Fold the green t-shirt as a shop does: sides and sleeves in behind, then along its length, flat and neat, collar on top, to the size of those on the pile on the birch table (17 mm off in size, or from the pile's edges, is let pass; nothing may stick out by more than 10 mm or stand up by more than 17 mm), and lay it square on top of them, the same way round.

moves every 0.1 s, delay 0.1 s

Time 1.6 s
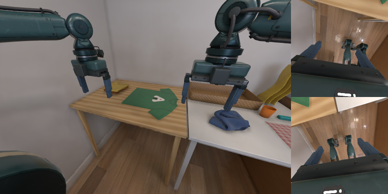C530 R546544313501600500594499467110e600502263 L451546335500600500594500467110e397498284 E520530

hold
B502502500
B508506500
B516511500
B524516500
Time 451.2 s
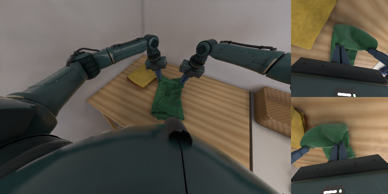C553 R554602358485598511595518473005e601536288 L522602368530595497591471471004e445552325 E514553

R503484511503499499500 L503485509503499500500
R504485511504499499500 L503485510504499500500
R504485512504499499500e498490500 L503484510505499500500
R505484513505499499500 L504483511505499499500
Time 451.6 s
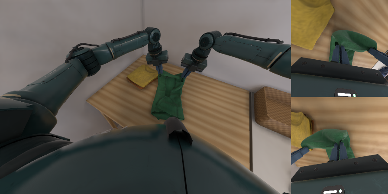C553 R555596363486598516595518475005e600533288 L523595372530596503592472471004e446549326 E514553

R504483514506499499500 L504484513505498498500
R505484514506499498500 L504485514505498498500
R505485515505498498500 L504485514506498499500
R505486516505498499500 L505486514506499499500
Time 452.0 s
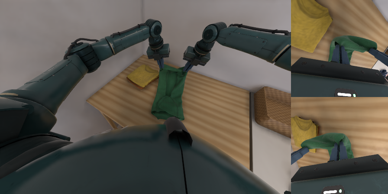C553 R557589369488596523596518478005e599529289 L525588377531594511592473471004e448546326 E514553

R505488516505499499500 L505487514505499498500
R505490516506499498500 L504489515505498498500
R504491516506499498500 L504491515506498499500
R504492516506499499500 L504493515506499499500e504493500
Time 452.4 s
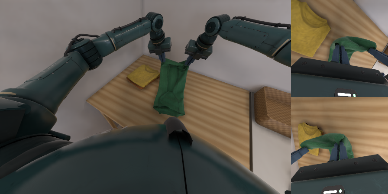C553 R559583376489595530597517482005e597528290 L527582383533592519592473471004e450543327 E514553

R505493515506499499500 L504494514506500499500
R505494515506500498500 L504494514506500499500
R504495515505500498500 L504495514505499498500
R504497513505499499500e495498504 L504496513505499498500
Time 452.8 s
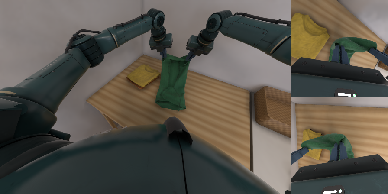C553 R561580382491592539597517484005e595528291 L528579390534590527592475469004e453540327 E514553

R504497512505499499500 L503497512505500499500
R504497512504500499500 L503497511504500499500
R503498511504500499500 L503498511504499499500
R502499509503500499500 L503499509
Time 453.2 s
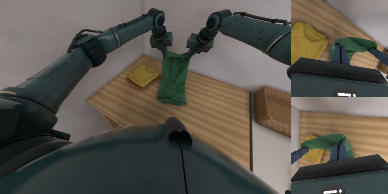C553 R563578388492589544598516486005e592528292 L530578395536587533591475468004e455540327 E514553

R502499508503500499500 L502499507502500500500
L501499504502500500500
R501500501
hold
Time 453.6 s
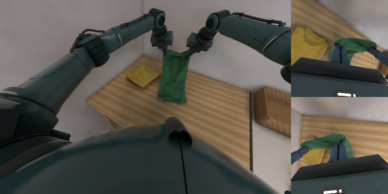C553 R564578391493588548598516487005e591529293 L531577398536586537591476468004e457540326 E514553

hold
hold
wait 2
R501502499499500501500 L501502499499500500500
R503504498498499501500 L503504498498499501500
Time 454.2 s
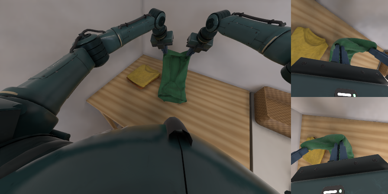C553 R564578391492588548598516487005e591529293 L531577398536586537591476468004e457540326 E514553

R504506497497499501500 L505506497498499502500
R504506496496499501500 L505506496497499503500
R503507495496499501500 L503507495497498503500
R504508495496499501500 L504507494497498503500
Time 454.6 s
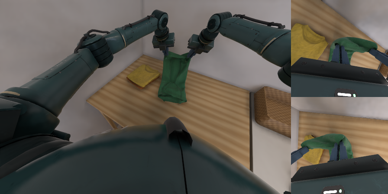C553 R565581390490590543598517487005e591530293 L533580397533588534593477470004e461540326 E514553

R504508494496499501500 L504509493496498503500
R504509493495499501500 L504510492496499503500
R504510492495500501500 L503510491496499503500
R502511491495500501500 L502510490495499502500
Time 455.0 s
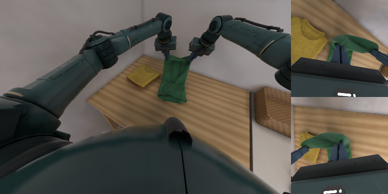C553 R567584387489592537598517487005e591532293 L534583394528591530594479473004e465540325 E514553

R501511488495500501500 L501511487495500501500
R499511485495500501500 L499512485495500501500
R497512482495500501500 L497512482495500501500
R496513480495500501500e512500493 L496512480495500501500
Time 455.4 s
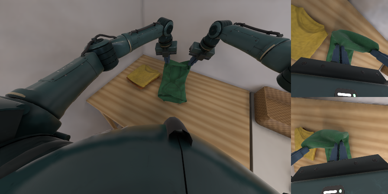C553 R567589381487595530597517486005e593534292 L534589388526594523595480476004e465542325 E514553

R495513478495500501500e512499493 L495513478494500501500e485506502
R494512477495500501500 L494514478494500501500
R493513477494500501500 L494513478495500501500
R494515478494500501500 L494514477494500501500
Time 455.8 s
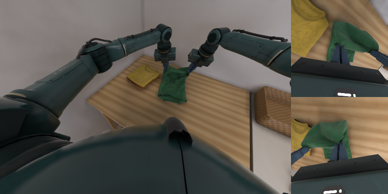C553 R565595372486596523597518484005e599534289 L532594378525596515595479477004e459545326 E514553

R495515479495499501500 L495515479494500501500
R496515480495499501500 L496515481495500501500
R496515481496500501500 L497516480496500501500
R496516481497500501500 L496516481497500501500
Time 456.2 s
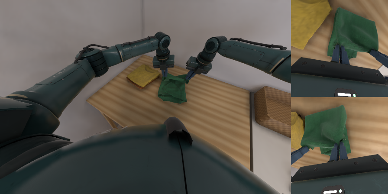C553 R563602362485598515597518484005e603536287 L530601369523597508595479479004e454550325 E514553

R496516482497500501500 L496516482497500501500
R496516483497500501500e506503495 L496516482497500501500
R496516484497500501500 L496516484497500501500
R497515484497500501500 L497515485497501500500
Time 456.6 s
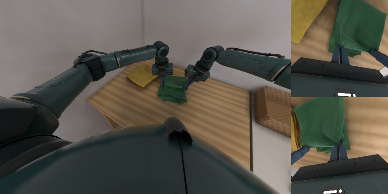C553 R561609355484598511597518483004e606538284 L529608361522598504596479480004e450555325 E514553

R497514485497500500500 L498514486497500500500
R498513487497500500500 L497513487497500501500
R498513489 L497513488
R498513489498500501500 L498512489498500500500
